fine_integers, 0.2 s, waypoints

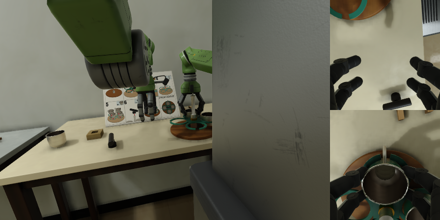R 521 -94 869, 0 0 -100, -24 -97 0, 48, tips 19 -32 146, 18 32 146, -18 32 147, -18 -32 146. L 428 122 912, 0 0 -100, -97 25 0, 72, tips 19 44 146, 18 -44 146, -18 -43 146, -18 44 147. Base. Camera -164 175 1080, 95 -19 -26, -22 -97 -8
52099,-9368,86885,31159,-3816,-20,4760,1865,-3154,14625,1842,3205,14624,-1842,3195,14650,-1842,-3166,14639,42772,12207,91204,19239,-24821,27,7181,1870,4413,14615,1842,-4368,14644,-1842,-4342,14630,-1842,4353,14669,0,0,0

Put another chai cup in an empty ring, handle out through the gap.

52111,-9372,86602,31163,-3820,-5,3289,1844,-1996,14364,1842,1534,14240,-1842,1530,14305,-1842,-1538,14290,42754,12193,91214,19240,-24824,37,7199,1869,4435,14616,1842,-4401,14645,-1842,-4324,14632,-1842,4334,14670,-13,18,5
